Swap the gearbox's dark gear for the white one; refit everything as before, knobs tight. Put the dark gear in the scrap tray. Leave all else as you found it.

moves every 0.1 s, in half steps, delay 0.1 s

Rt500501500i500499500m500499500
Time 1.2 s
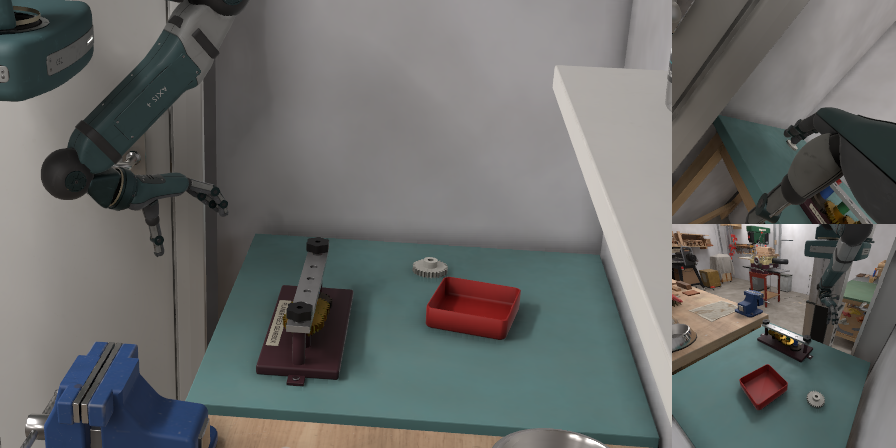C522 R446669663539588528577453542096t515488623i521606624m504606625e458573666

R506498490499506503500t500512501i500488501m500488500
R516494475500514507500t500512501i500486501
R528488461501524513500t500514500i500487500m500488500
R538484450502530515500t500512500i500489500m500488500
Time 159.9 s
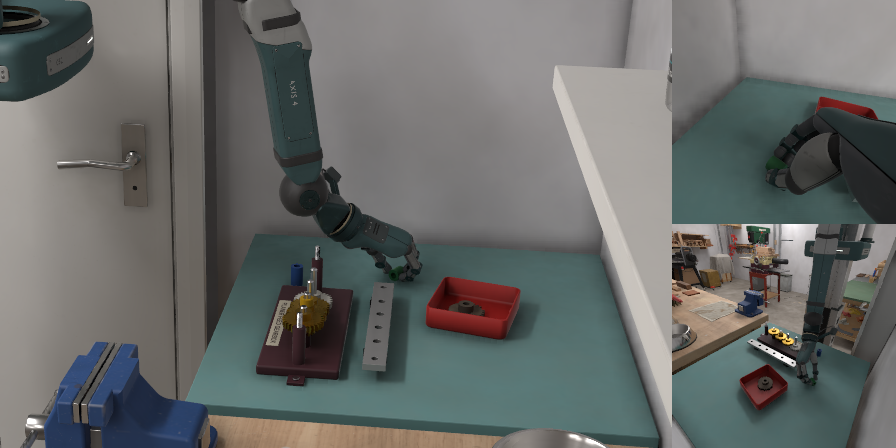C522 R530688673521583552594497467015t515532625i521564625m504561626e469562646

Ri500495500m500501499
Rt500506498i500499499m500497499
Rt501511498i500498499m500495500
Rt501514497i500496498m500495499
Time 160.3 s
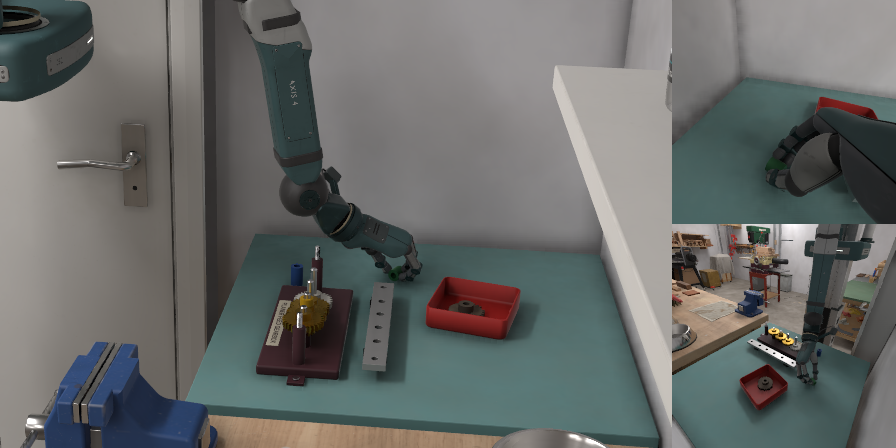C522 R530688673521583552594497467014t515532624i521561625m504561625e469562646

Rt501512497i500495498
Rt500510497m501494497
hold
hold
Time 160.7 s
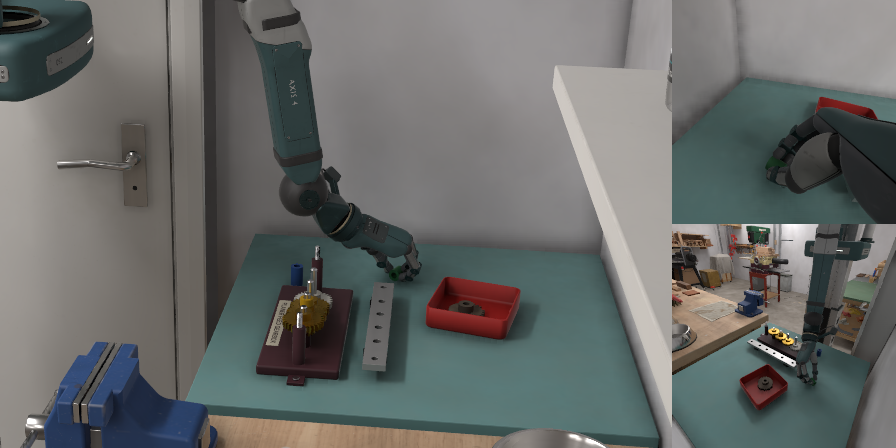C522 R530688673521583552594497467011t516535624i521561625m504561626e469562646

hold
hold
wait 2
R500498500
R500486500
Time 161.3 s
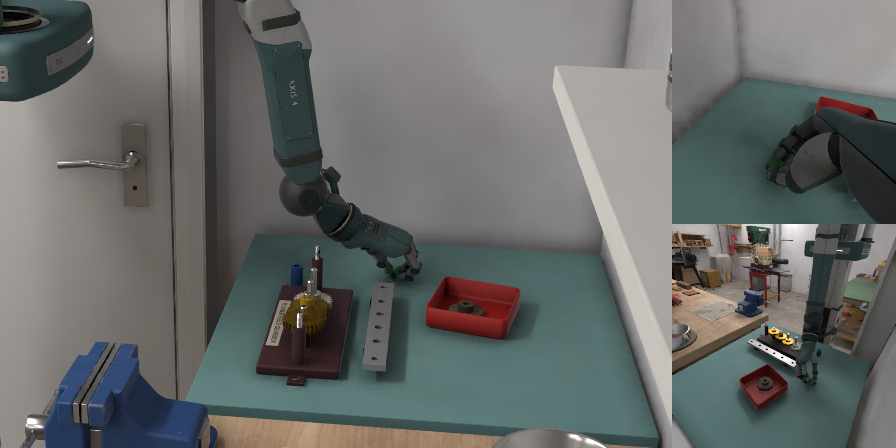C522 R530688673521583552594497467011t516534624i521561625m504561626e469562646

R500474500497496499500
R499476503488488495500
R498488504477480492500
R496496505473474490500
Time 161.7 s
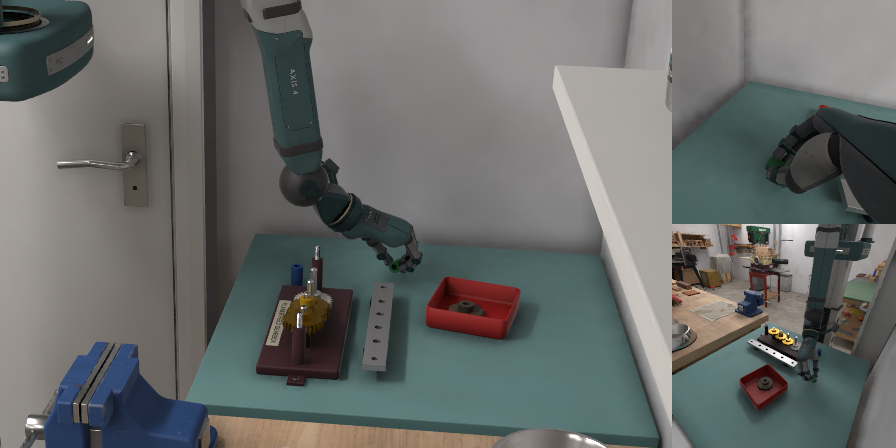C522 R530684673520586548596493473011t516535624i521560624m504561626e469558646

R493498504473474490500
R493498504472474491500m500492496
R493498504471472489500
R493498504472472488500
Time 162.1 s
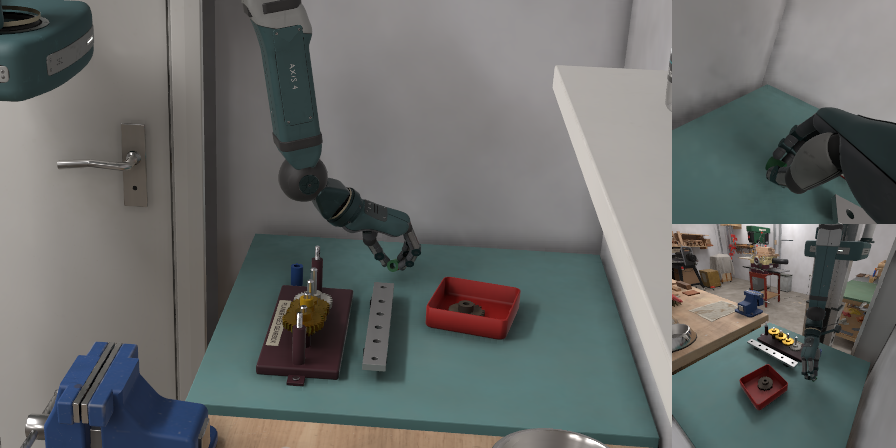C522 R528684673518593533598483494011t516534624i521560624m504561625e469556647

R493500504473474490500
R493500504473474490500
R491498505472474488500
R491498505472474488500
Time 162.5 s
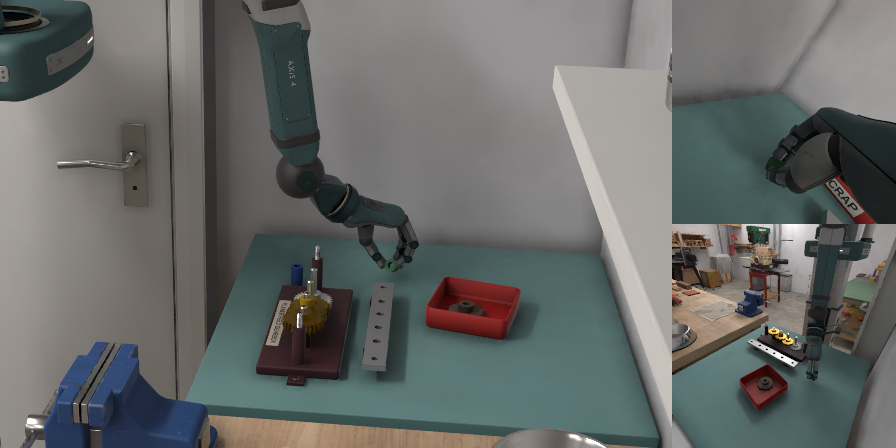C522 R527684673521596517595476517011t516534624i521560624m504560625e469556648

R491500505472474488500
R493500504472474488500
R493500504472474488500
R490500503471474489500
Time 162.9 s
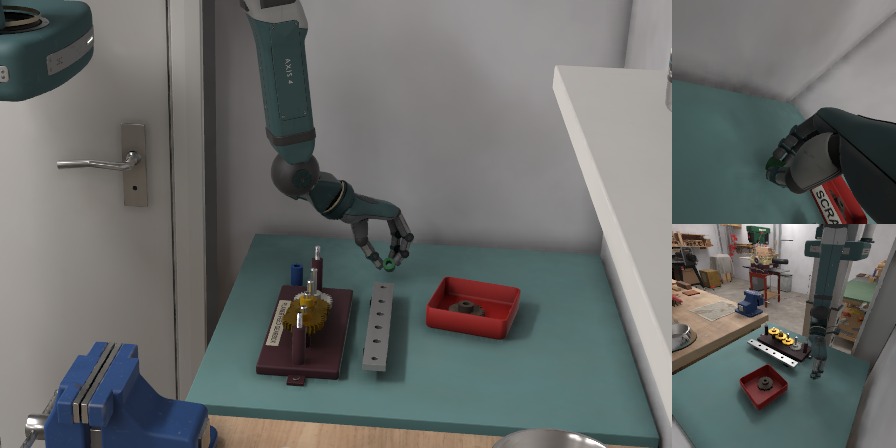C522 R526684673528596502588473540011t516534624i521560624m504560625e468555650

R490502503471474489500t498510497i500498500
R490502503472474488500
R490502503472474488500
R490502503472474488500
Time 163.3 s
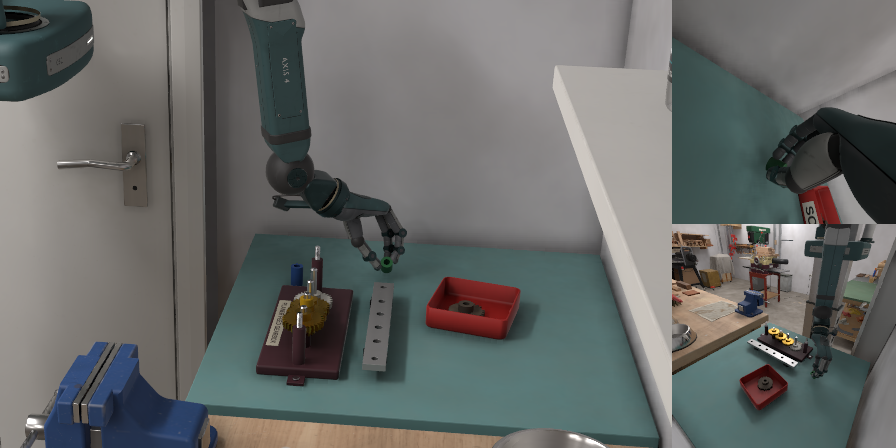C522 R524684673537592489575477561011t516534624i521560625m504561625e467555652

R491502501472476488500
R491502501472476488500
R489502502472474488500
R489502502471474486500
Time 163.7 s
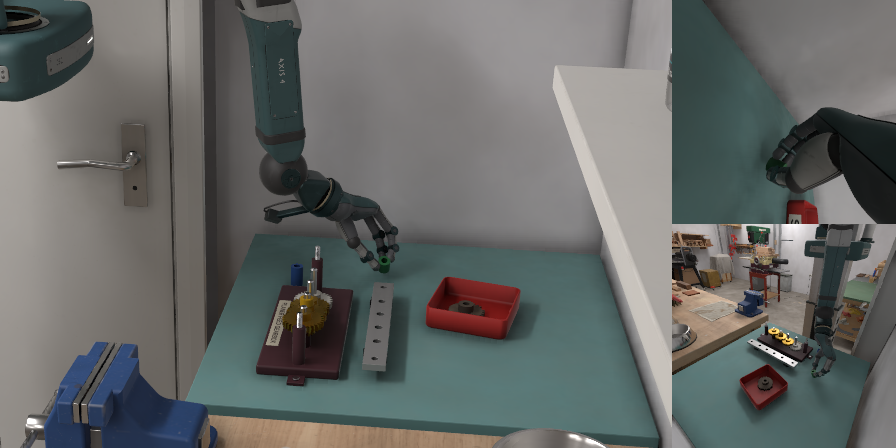C522 R523684673548585478561486578011t516534624i521560625m504561625e467555653

R489504502473476485500
R491504501473476485500
R490504499472476488500
R492502498475480489500
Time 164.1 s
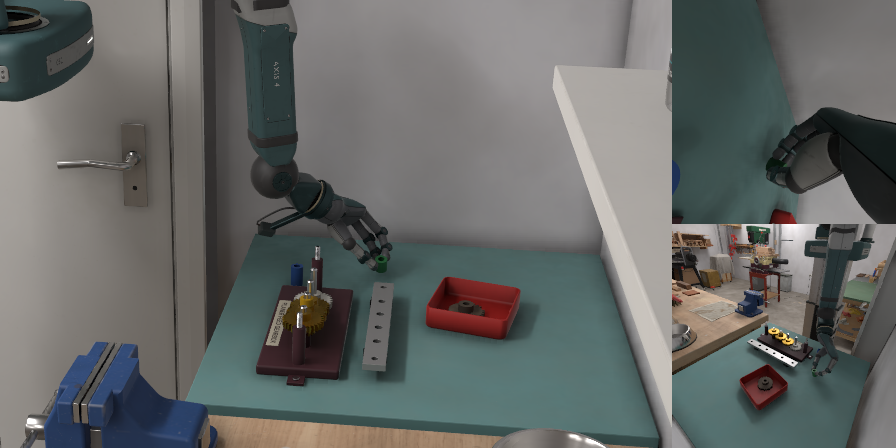C522 R521685673561574472544497590011t516534624i521560625m504561625e466556655

R495502499482484492500
R497502499490492494500
hold
R500500500500500500500
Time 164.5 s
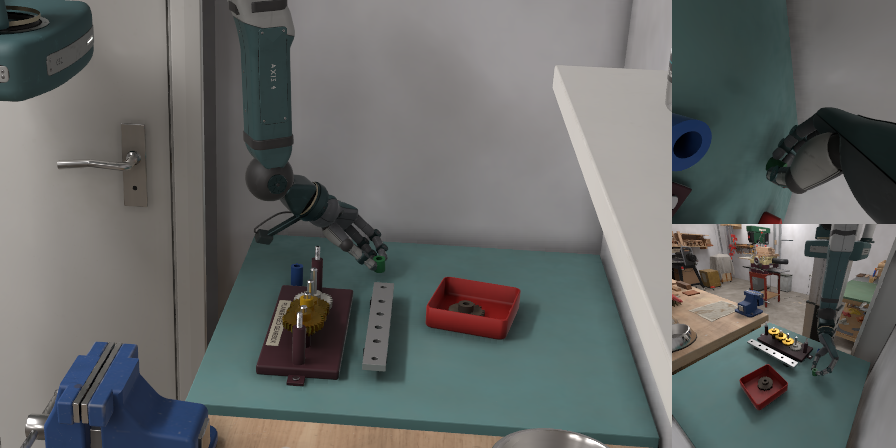C522 R520685673568567470536506593011t516534624i521560625m504561625e466557656

hold
R500500500
R500510500
R500518500
R500520500
R497516499
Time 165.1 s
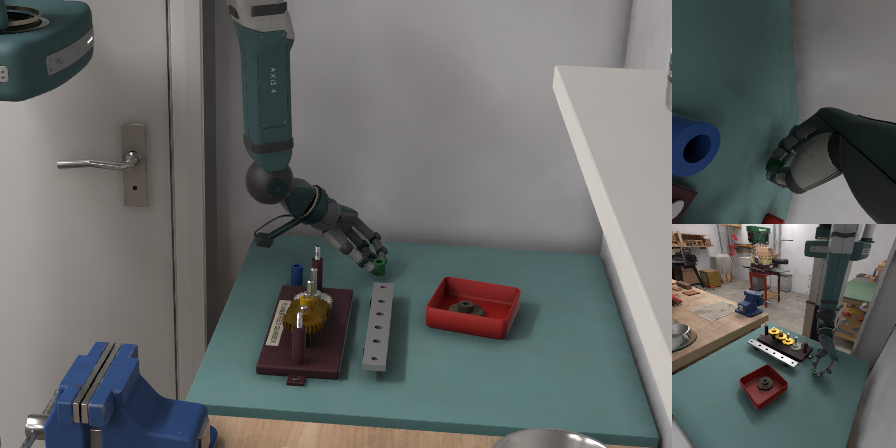C522 R520687673567568470536506593011t516534624i521560625m504561625e466559656

hold
R500502500
hold
hold
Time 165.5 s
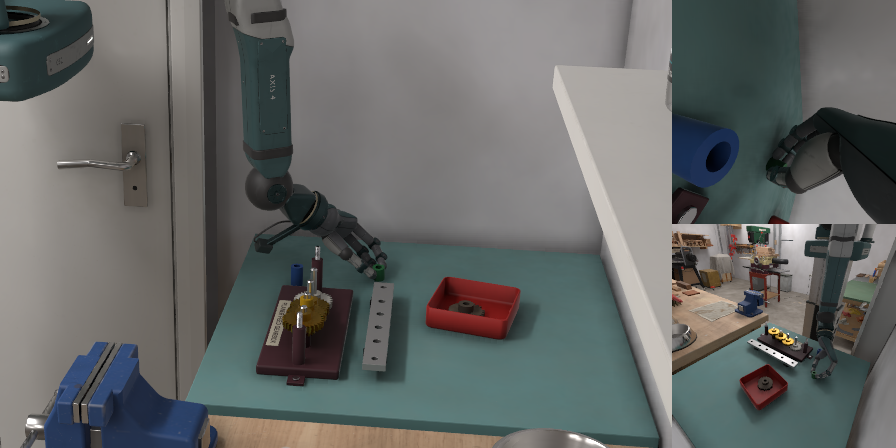C522 R520689673567568470536506593011t516534624i521560625m504561625e466561656

Rt499506499i500499500m501495498
Rt500502500m500498500
Rt500499500i500501500m500501500
Rt500497500i500504500m500503500
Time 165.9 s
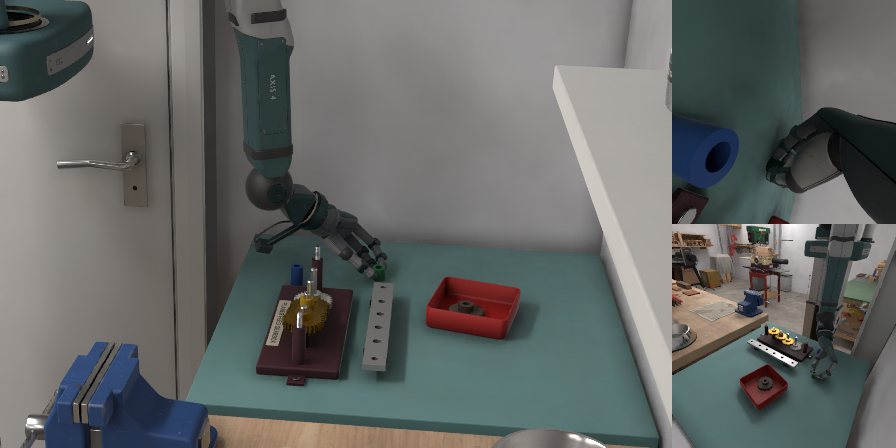C522 R520689673567568470536506593012t515534625i521560625m504561626e466561656

Rt500495499i500506500m500505499
Rt500489499i500511500m500510499
Rt500492500i500512501m500507500
Ri500510500
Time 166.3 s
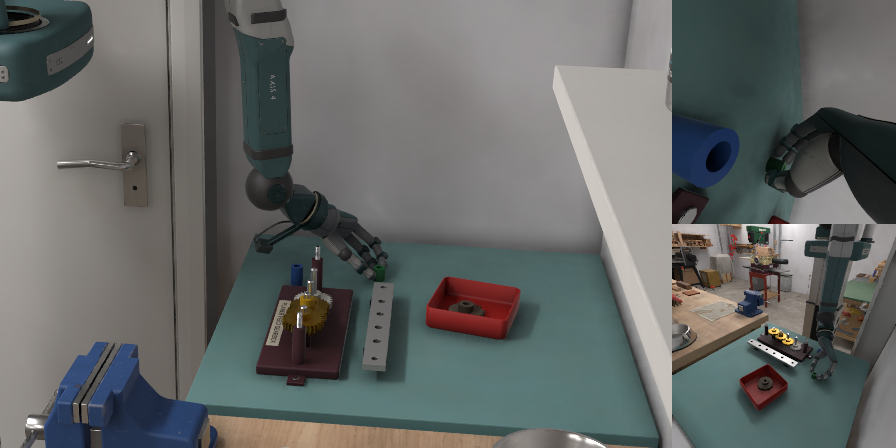C522 R520689673567568470536506593024t515528624i521566625m504567625e466561656

Ri500507500
Ri500505500
hold
Ri500502501
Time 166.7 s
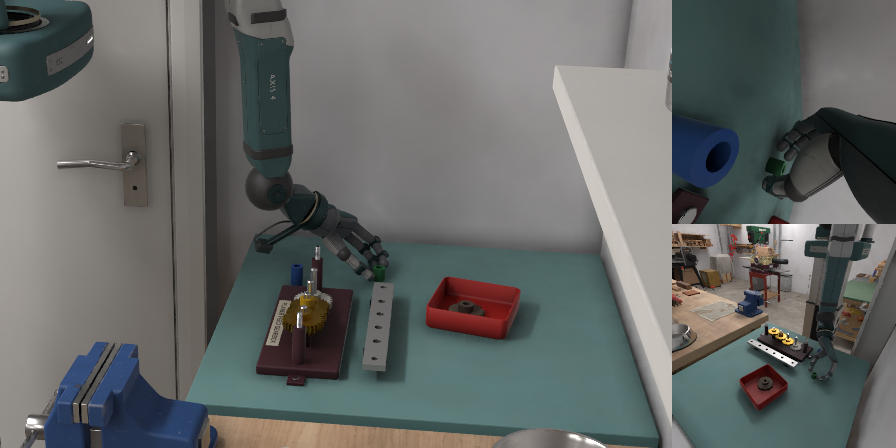C522 R520689673567568470536505593036t515523625i521576625m504571625e466561656

Ri500500501
hold
R500498500i500499500
R500484500i501498500
R502468499i500497500
R502462499503502501500i500496500
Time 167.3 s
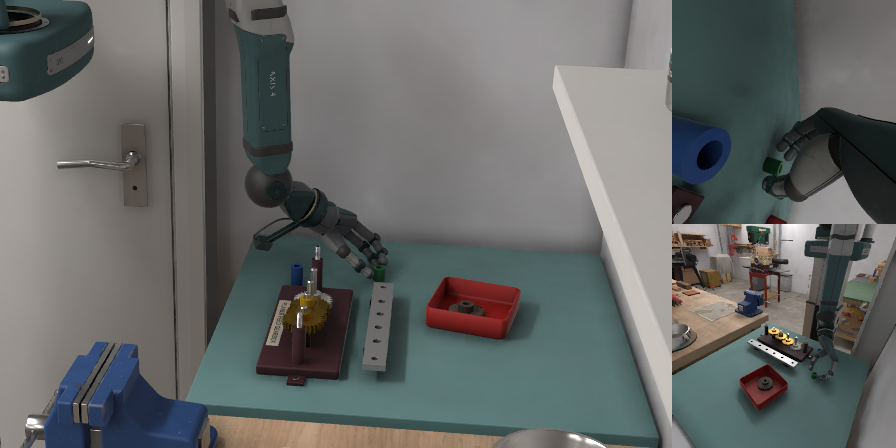C522 R520687673567568470536506593035t515523625i521574626m504571625e466560656

R502468499506506506500
R503480498514514513500
R506490499519520517500
R506498499520522519500
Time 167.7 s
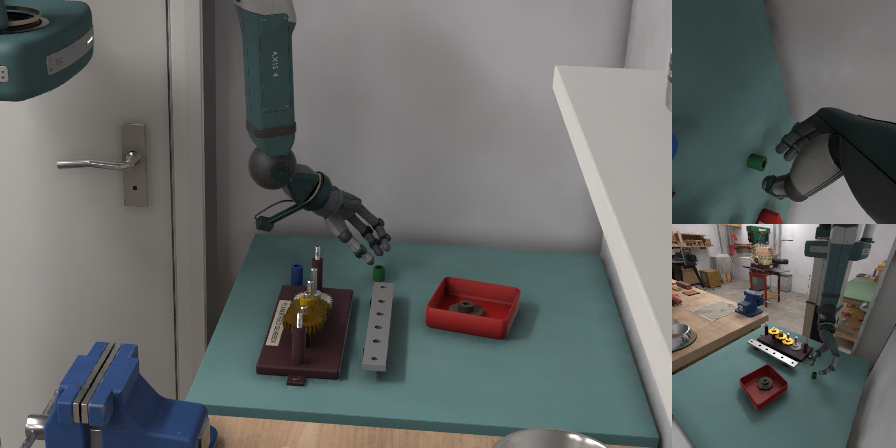C522 R520681673561574471542501591033t515523625i521571626m504571625e466553656

R506498499521524520500
R506498499523524519500
R506498499522524518500
R506498499520524519500
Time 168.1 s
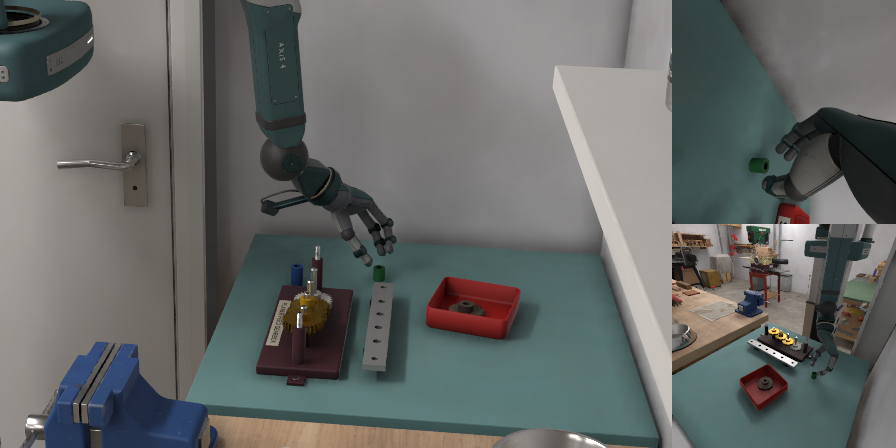C522 R521681673545585474557495582033t515523625i521571626m504571625e466550654

R506498499520526519500
R506500499520526519500
R505500497519526517500
R507500496519526517500
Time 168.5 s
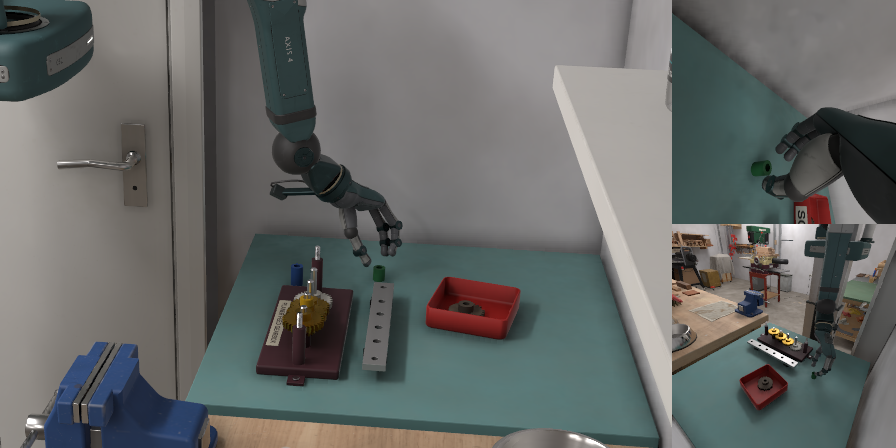C522 R522682673529594480572493569033t515523625i521571626m504571625e467548653

R507500496519528517500
R505500497519528517500
R505500497519528517500
R506500499517528518500
